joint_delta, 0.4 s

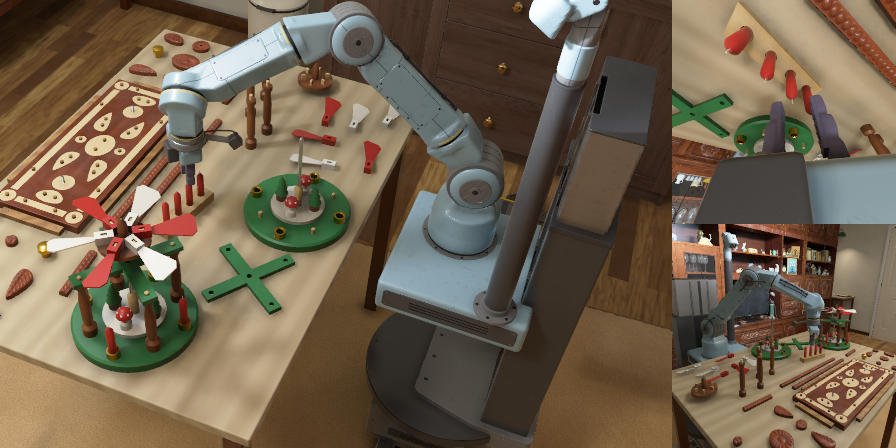R joints -13 39 22 79 -36 76 -29, 582 260 100, 0 0 -100, 71 -71 0, 27. Torso joints 372. Base. Camera -42 1327 1163, 20 -69 -69, -93 -35 8

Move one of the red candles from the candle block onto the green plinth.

R500523496527509441529500
